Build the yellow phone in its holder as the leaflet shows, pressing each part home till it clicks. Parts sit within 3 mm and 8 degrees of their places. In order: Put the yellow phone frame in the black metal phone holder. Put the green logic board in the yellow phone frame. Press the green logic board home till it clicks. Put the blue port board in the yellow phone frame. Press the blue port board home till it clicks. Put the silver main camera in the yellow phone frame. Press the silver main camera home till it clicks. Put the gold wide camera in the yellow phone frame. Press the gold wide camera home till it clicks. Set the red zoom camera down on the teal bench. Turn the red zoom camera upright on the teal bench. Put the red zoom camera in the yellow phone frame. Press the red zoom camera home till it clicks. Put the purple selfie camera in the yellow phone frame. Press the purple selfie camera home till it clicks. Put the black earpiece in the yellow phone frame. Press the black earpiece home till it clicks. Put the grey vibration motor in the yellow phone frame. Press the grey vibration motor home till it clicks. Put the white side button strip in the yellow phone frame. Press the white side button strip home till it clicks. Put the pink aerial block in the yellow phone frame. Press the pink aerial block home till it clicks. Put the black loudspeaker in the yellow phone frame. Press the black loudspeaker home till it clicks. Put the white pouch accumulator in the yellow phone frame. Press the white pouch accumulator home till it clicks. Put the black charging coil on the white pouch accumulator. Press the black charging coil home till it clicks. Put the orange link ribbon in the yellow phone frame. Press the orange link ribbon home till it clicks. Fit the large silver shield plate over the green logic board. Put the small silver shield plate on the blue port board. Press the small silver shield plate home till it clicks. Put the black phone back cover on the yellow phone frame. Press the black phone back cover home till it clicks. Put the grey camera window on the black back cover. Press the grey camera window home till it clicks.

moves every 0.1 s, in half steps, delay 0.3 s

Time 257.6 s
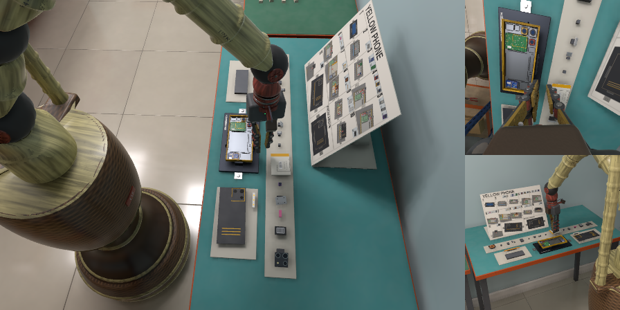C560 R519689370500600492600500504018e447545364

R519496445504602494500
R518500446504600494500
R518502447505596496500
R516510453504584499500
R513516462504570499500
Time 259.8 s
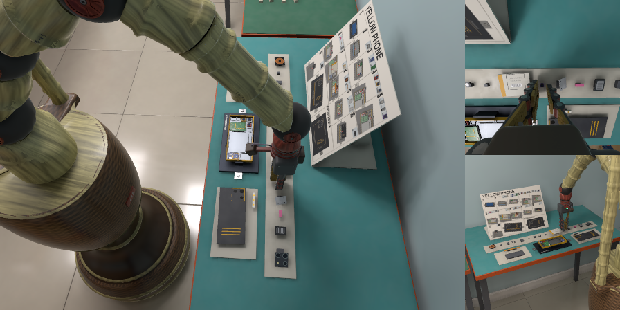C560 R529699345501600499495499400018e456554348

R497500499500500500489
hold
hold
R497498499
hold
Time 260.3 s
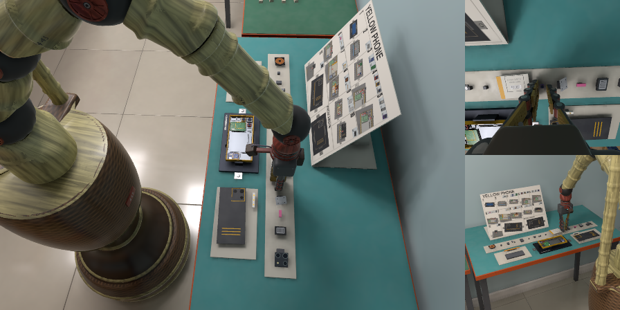C560 R529700345501600500494500400018e456554347

hold
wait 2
R497494499500500500497
R498478501
R494458508
R477444539504502499500
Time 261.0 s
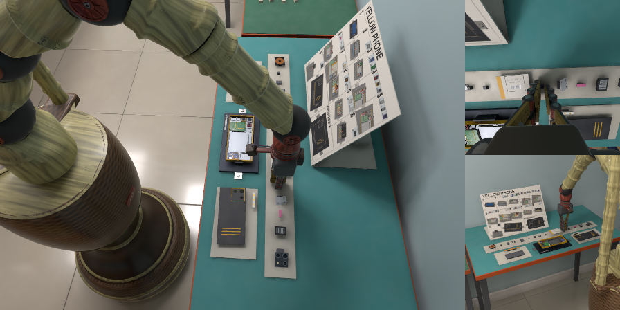C560 R529700345501600500494500400008e456554348

R459446573508502499500
R448464596510500499500
R441484608513498500500
R440496611513500502500
R440498611515500499500
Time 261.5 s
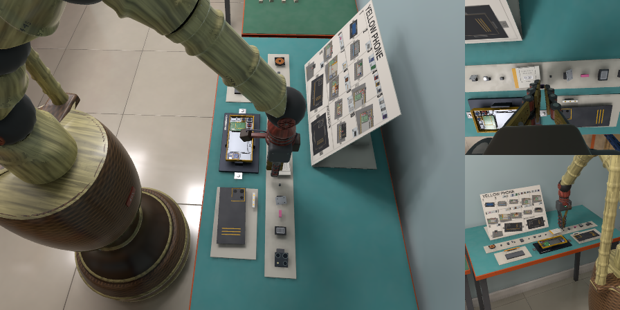C560 R525690353502600503493503400008e449547351

R440498609515500499500
R441500606515500499500
R449502593513500500500
R458506575511500501500
R470510550
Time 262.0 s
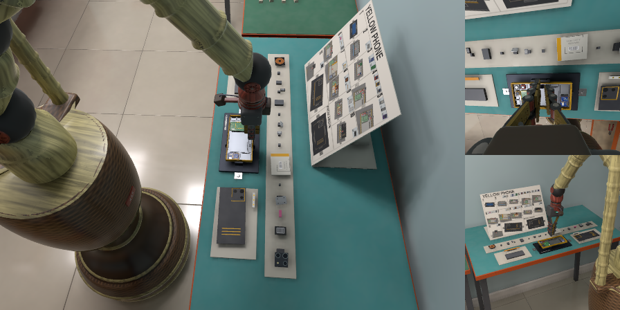C560 R509689383502599513493513401008e440541362

R484512527504500501500
R491510511504500501500
R497508503
R497504499
R497502499
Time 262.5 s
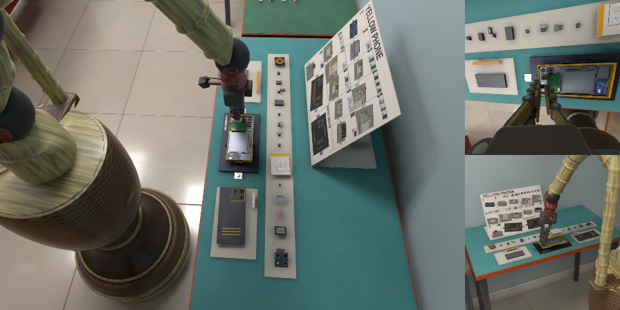C560 R500691401503598519493519402008e437540369

hold
hold
hold
R497502499
R497506497501498502500
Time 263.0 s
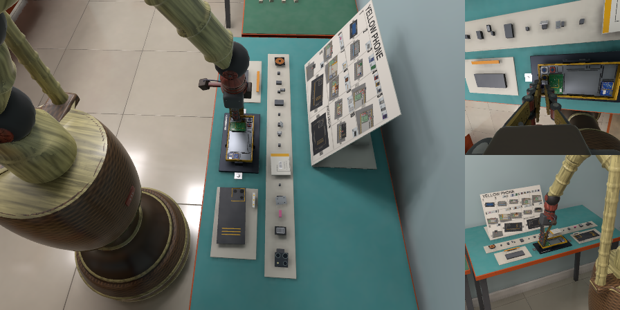C560 R499693401502598521493521402008e438541369

R497506497
R497504499500500500505
hold
hold
hold
hold
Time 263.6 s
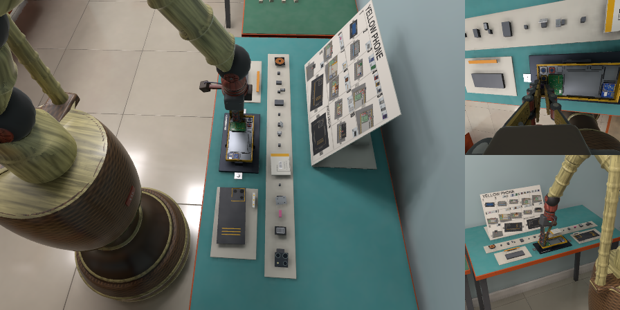C560 R499695401501598521494521402008e439543369

hold
hold
R497494499
R498492501498500501500
R503492508489500499500
R505494515479500501500
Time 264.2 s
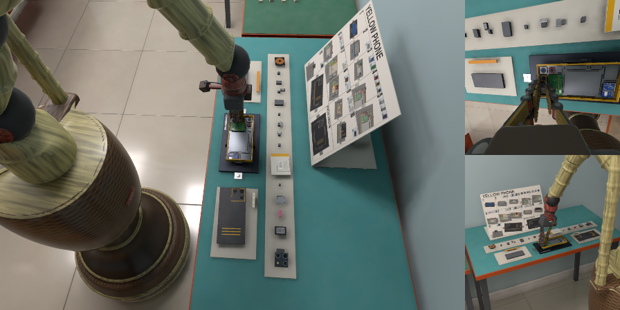C560 R499695401502598521494521402013e439543370

R506496519473500501500
R508498516473500501500
R505500509483500499500
R500502500
R497504497
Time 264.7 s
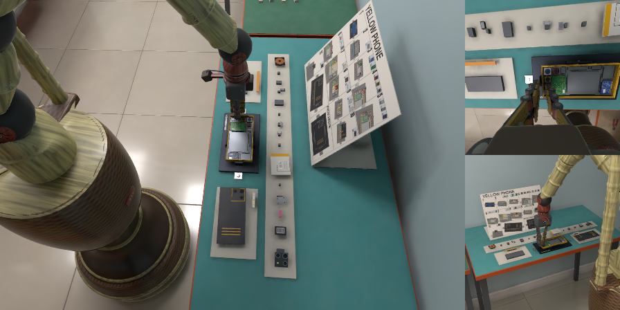C560 R501694405501600505493505400013e439543376

R497504497500500500500
R497504499
R497500499
R497494499
R497486499
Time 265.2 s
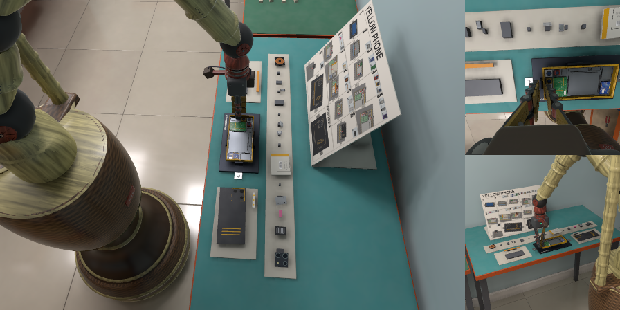C560 R501695405501600500493500400013e440545379

R497484499
hold
hold
hold
hold
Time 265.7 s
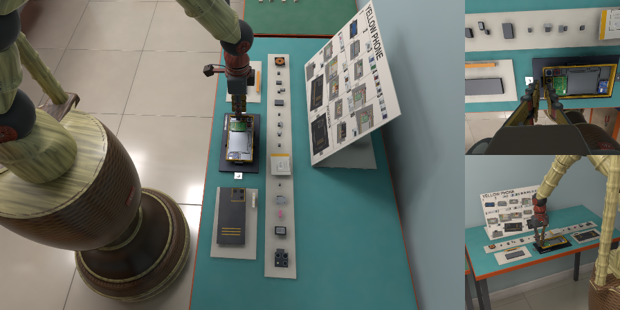C560 R501694405501600500493500400013e440544379

hold
R506484506
R520472516
R551470538
R579480558
R593490570
R596496573500502500500
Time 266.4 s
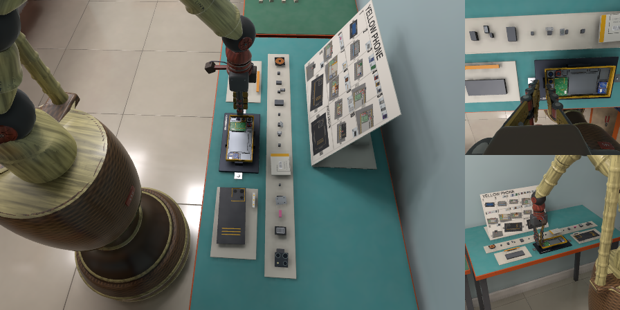C560 R503691407501600500493500400013e439543379

R595500569
R590504567
R576514557
R557524544
R532526525
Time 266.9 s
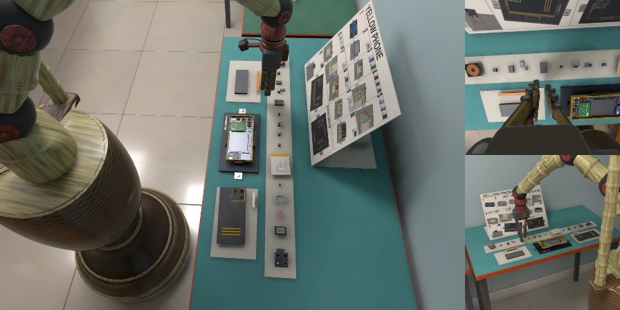C560 R528689425500600499492499400013e452557389

R514522510
R502514499
R497508497
R497504499
R497502499
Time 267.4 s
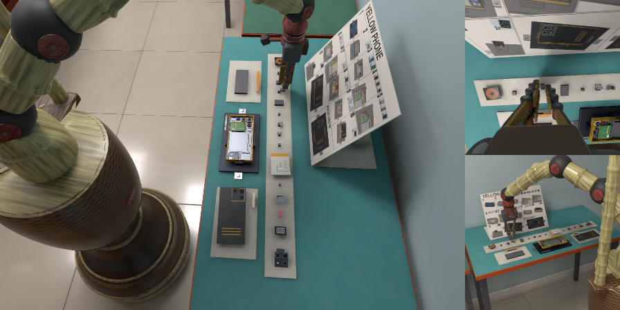C560 R541696436500600499492499400013e461572395

hold
hold
hold
R497504499
R497514499
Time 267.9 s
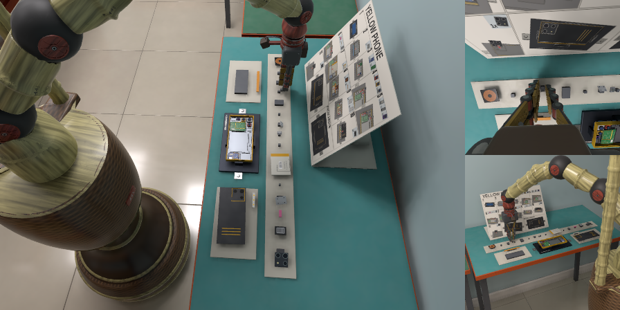C560 R541697436501600500492500400013e461573395

R497516499500498500500
R497512499
R497506499
R497502499
R497502499500500500494
hold
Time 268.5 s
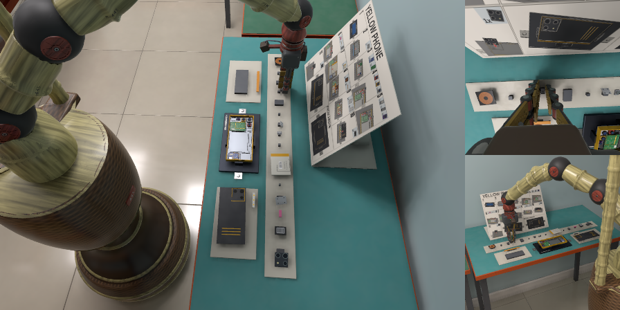C560 R541701436500600500493500400013e462575395

hold
hold
hold
hold
hold
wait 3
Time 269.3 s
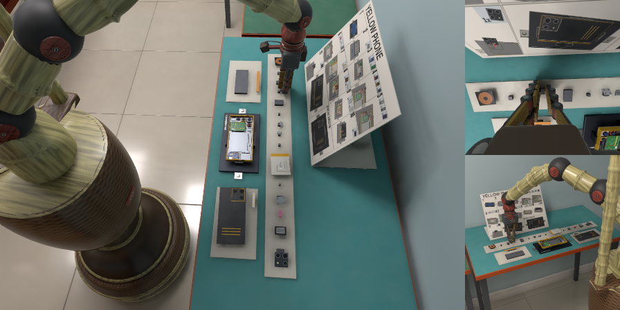C560 R541701436501600500493500400012e462575395

R497502497500500500497
R497502497500500500497
R497502497500500500497
R497502497500500500497
R497502497499500498497
R497502497499500498497
hold
R497492497
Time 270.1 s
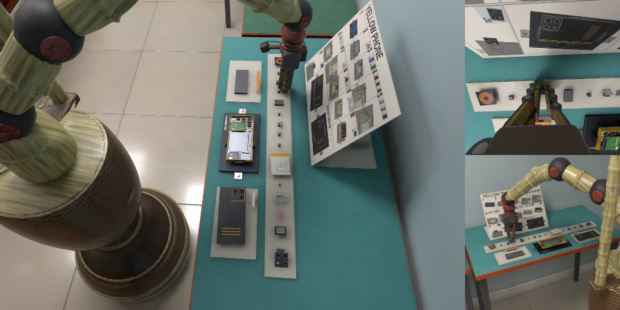C560 R541701436500600500493500400009e462575395

R496476495
R485452486502500499500
R463430470504500501500
R437434451508500499500
R419460434510500499500
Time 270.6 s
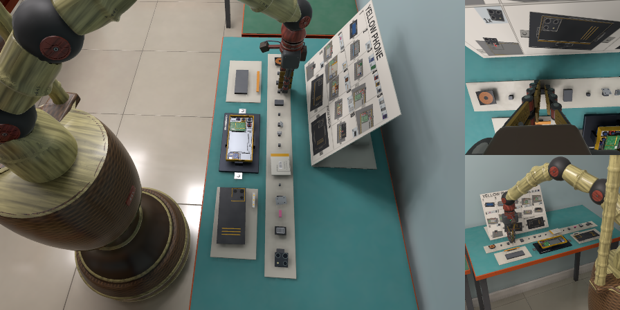C560 R541700436501600500493500400009e461574395

R408484427513500500500
R407494426513500502500
R407498426513500502500
R408500427511500501500
R417500435511500501500
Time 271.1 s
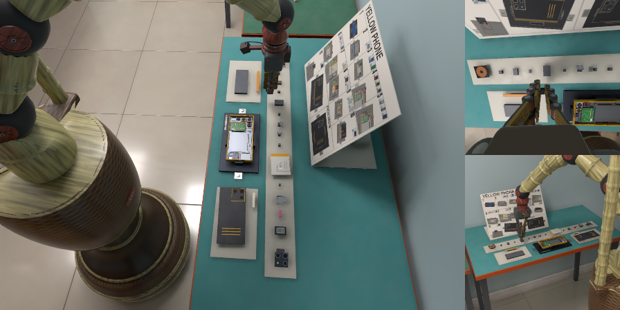C560 R522688420502599510494510401009e446549381

R429504446509500501500
R449508460505500503500
R468510475503500501500
R485510488
R492508494
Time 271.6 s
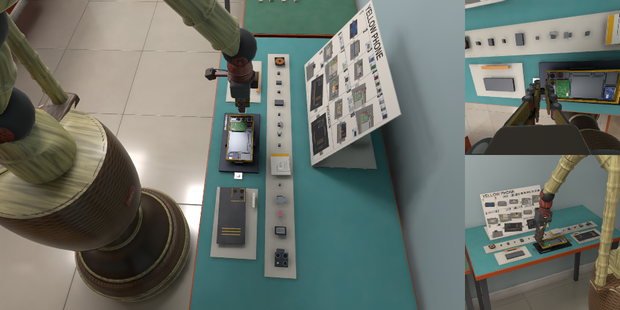C560 R503689404503598519494519402009e437541371

R495506497
R497502499
R497500499
hold
hold
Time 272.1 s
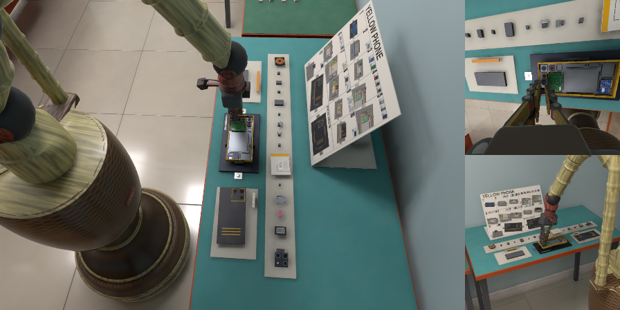C560 R498693401502598520493521402009e437541369

hold
R499502498
R499506498
R497506499
R497502499502500499505
R497500499
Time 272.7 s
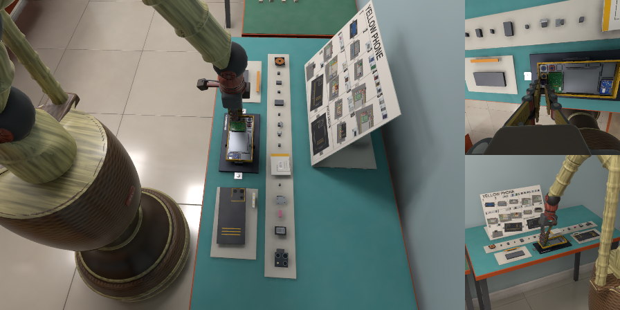C560 R498693401502598520493520402009e437542369

hold
hold
hold
hold
hold
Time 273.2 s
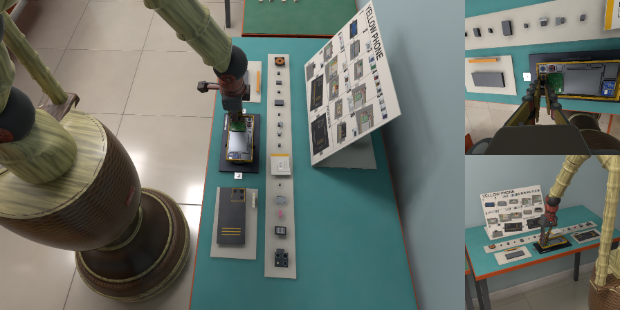C560 R498695401502598521493521403009e438543369

R497494499
R498492501498500501500
R496494508487500500500
R493496517477500501500
R491498522473500503500
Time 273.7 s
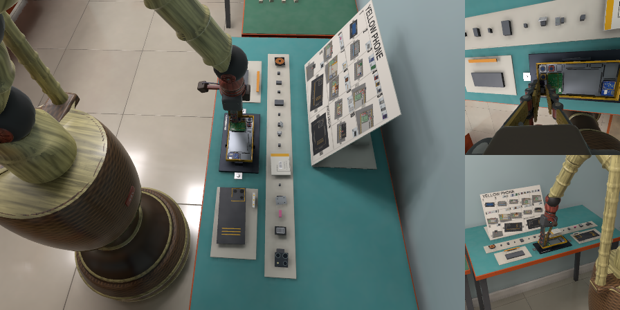C560 R498695401502598521493521402014e438542369

R494498519473500501500
R497498509483500499500
R496502501
R496504495
R497506497
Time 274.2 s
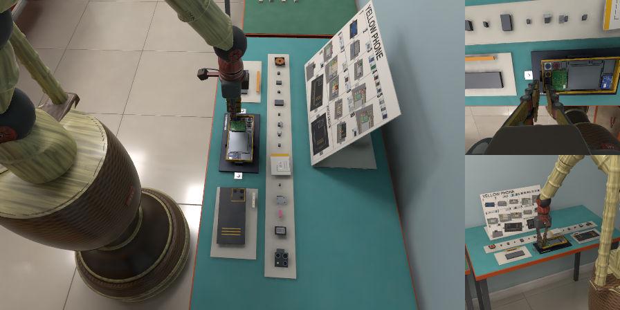C560 R497695406501600501493501400014e438543379

hold
hold
R497494499
R497486499
R497486499500500500500
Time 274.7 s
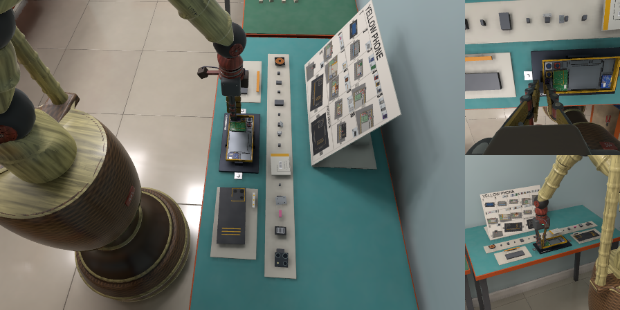C560 R497696405501600500493500400014e438544379

R497490499
hold
hold
R506482494500488500500
R521468487500472500509
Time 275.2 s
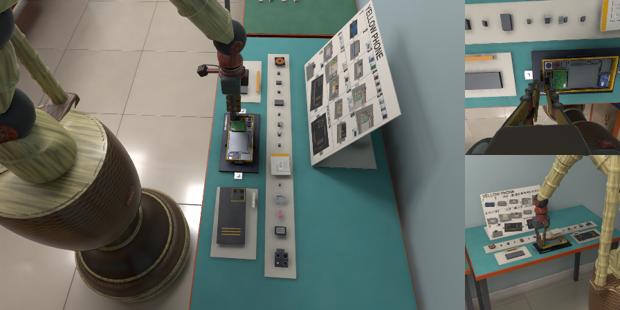C560 R497694405501600500493500400014e437543379

R547468478500442500500
R568480469500414500500
R580490462500400500500
R583496459500394500500
R583498459500392500500
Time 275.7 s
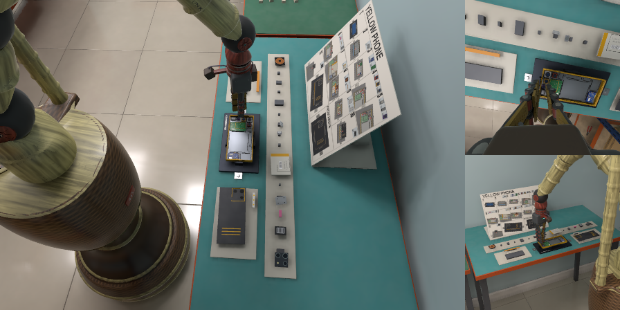C560 R504689402501600500525500403014e438542377

R580502462499396498500
R567514467501410497500
R554524473501428497500
R532528483499454498500
R513524494499478496500
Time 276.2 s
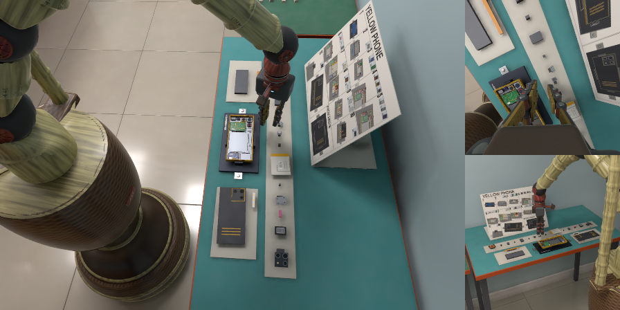C560 R527690392500600500594500465023e450550372

R501516497
R497508499
R497504499
R497502499
hold
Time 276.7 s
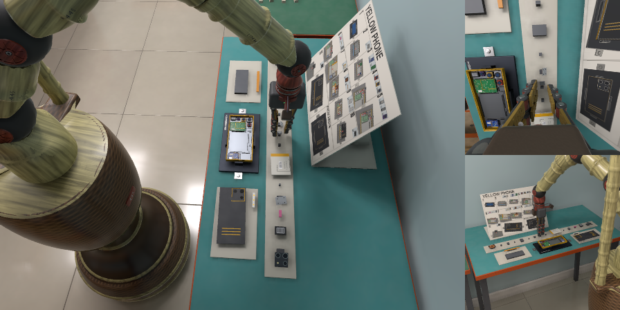C560 R534697389501600500600499493023e457557371

hold
R497496499
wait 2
R497504499500498500500
R497512499500496500500
R498516501500496500500
R498512501500496500500
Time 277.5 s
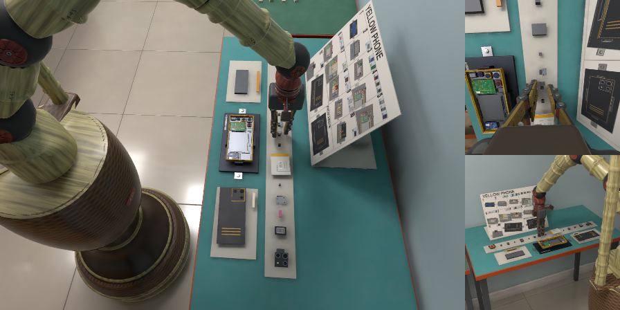C560 R534698389501600500600499493023e457558371

R497506499
R497502499
R497502499500500500490
R497502499500500500490
R497502499500500500490
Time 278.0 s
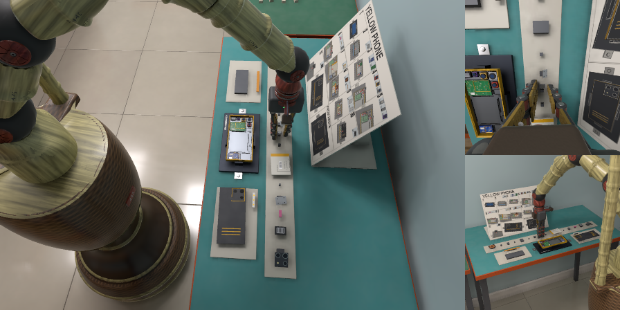C560 R534701390501600500600499496023e459560371

hold
hold
R495502497500500500490
R495502497500500500492
R495500497500500500494
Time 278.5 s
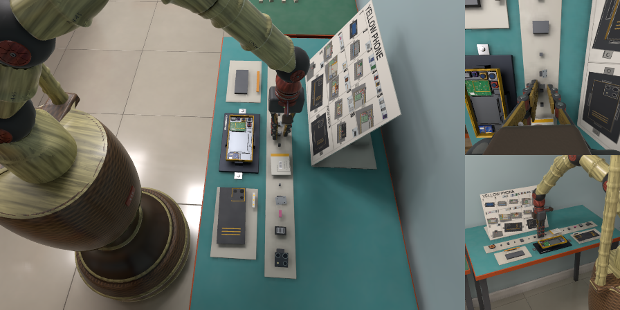C560 R534701390501600500600499496019e459560371

hold
hold
R495500497500500500504
hold
hold
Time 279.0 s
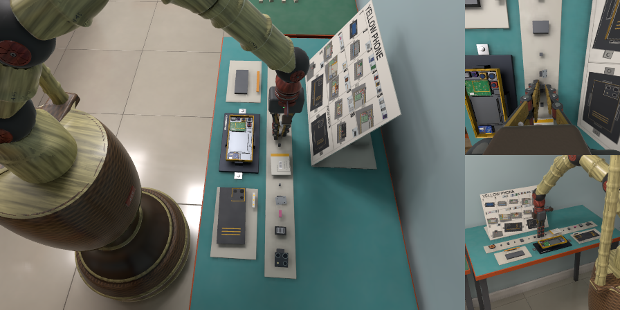C560 R534701390501600500600499496013e459560371

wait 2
R495486497
R493468498
R477442499500502494500
R452428501501502489500
R424444500499502484500
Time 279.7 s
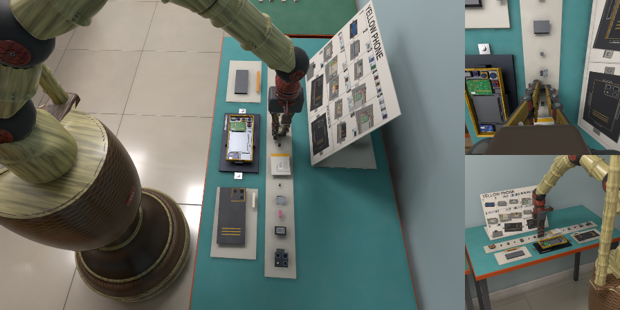C560 R533699389501600500600499496013e458558371

R407474500497502480500
R414498501498502482500
R433504501499502485500
R458510499499502492500
R475512500
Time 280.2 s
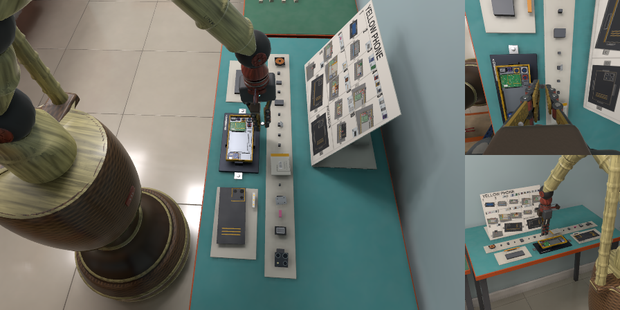C560 R516689390515599499599485494013e441543370

R489510499500500500500
R495506497
R497502497
R497500497
hold
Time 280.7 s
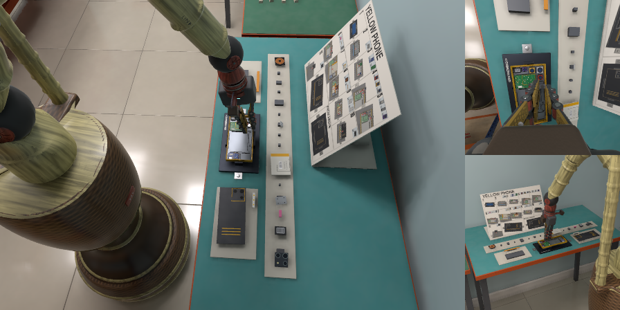C560 R509692390521598499598479494013e435540371

R497498499501500497500
hold
hold
hold
R500502500
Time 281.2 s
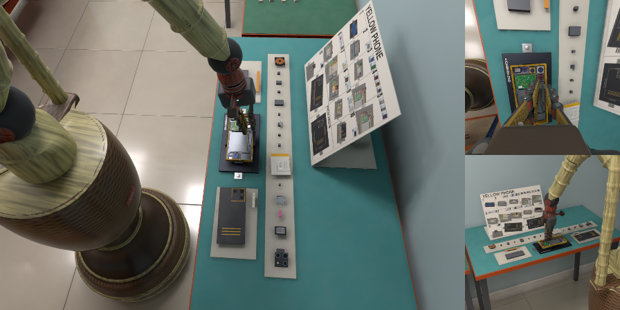C560 R508693390521598499597479493013e435541371

R498506501
R498506501
R497504499500500500515
R497500499500500500505
hold
hold
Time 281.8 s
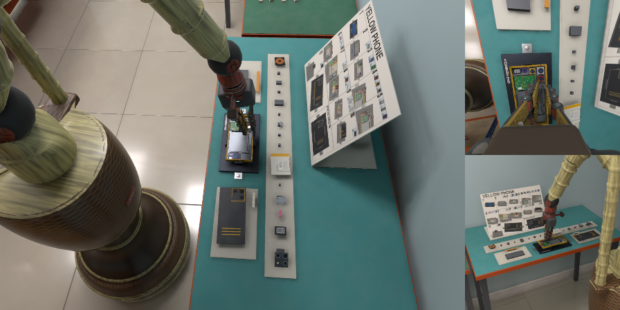C560 R509695390522598499597478493013e436542371

hold
hold
hold
R497496499
R496494499
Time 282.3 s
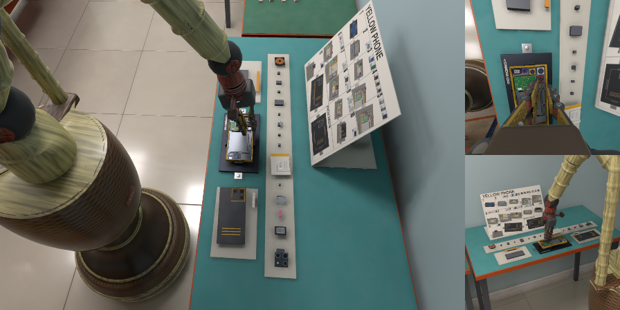C560 R509695390521598499597479493018e436542371

R492494501499500511500
R488496502501500523500
R487498506503500528500
R488498508503500527500
R491498505501500516500
R494500500
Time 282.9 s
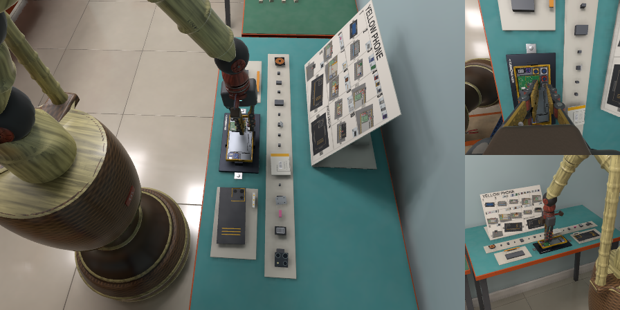C560 R507695391508600500599492493018e440543371

R497502499
R497504499
hold
hold
R497494499
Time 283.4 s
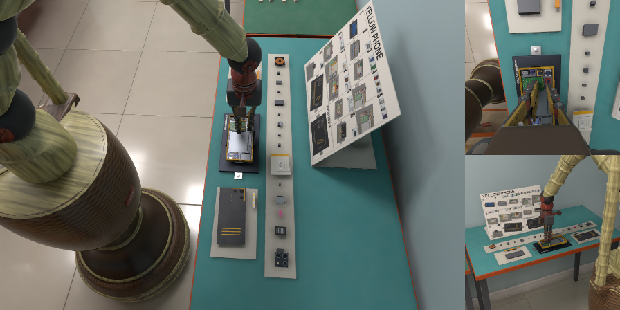C560 R506695392501600500600499493018e442545372

R497486499
R497484499
hold
hold
hold
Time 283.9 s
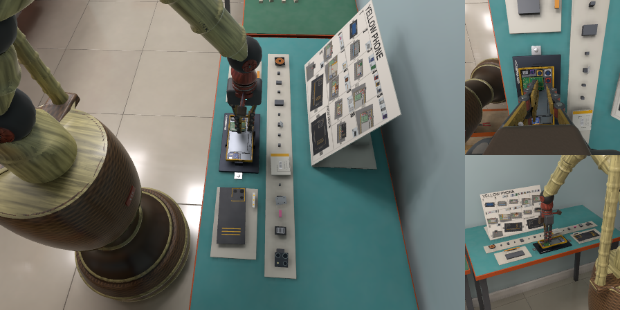C560 R506694392501600500600499493018e442544372

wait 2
R499484490
R500474475502500499503
R504472444
R505478414
R507486394
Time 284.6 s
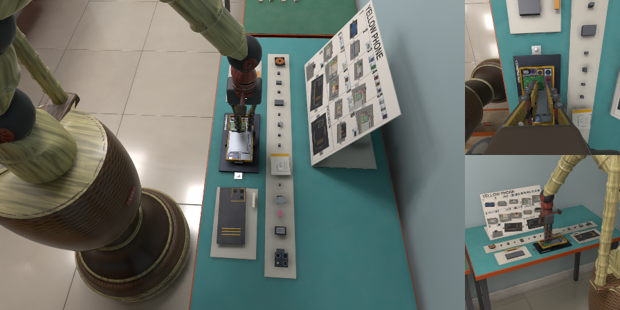C560 R506693391501600500600499493019e441543371

R509492387498500501503
R509498387498500501495
R507500390
R508502392
R507506396497500499505
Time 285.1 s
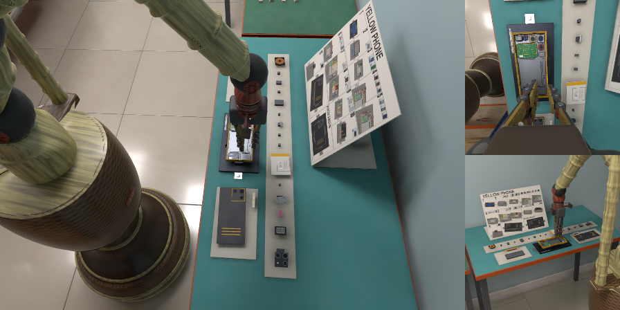C560 R508689369501600501600499493021e439540359

R505514414
R504520435
R502522461
R498520482
R498514494
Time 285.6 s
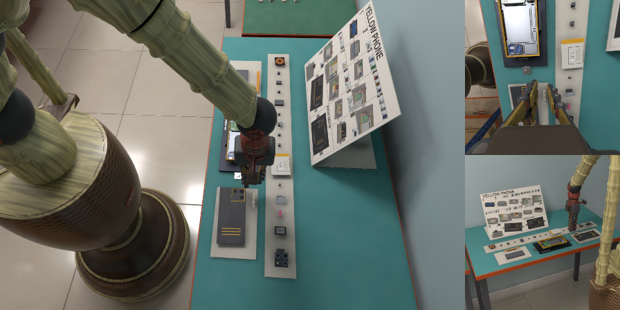C560 R511691340501600501600499493021e443543344

R497508499
R497504499
R497502499
R497500499
hold
